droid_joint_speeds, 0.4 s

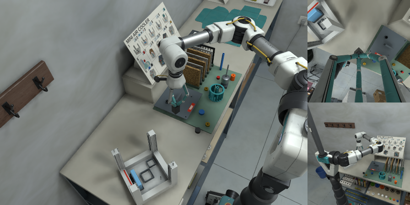R joints 89 43 -85 100 -90 95 -29, 494 -134 270, 0 0 -100, -7 -100 0, 3, tips 0 -8 199, 7 4 199, -6 4 199. Torso joints 495. Base. Camera 160 542 1217, 36 -52 -78, -87 -49 -7

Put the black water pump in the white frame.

[0.09, -0.78, 0.03, -0.52, 0.01, 0.07, 0.31, 1.00, 0.000, 0.000, 0.000, 0.000, 0.000, 0.000, 0.000, 0.000, 0.000, 0.000, 0.000, 0.000, 0.000]
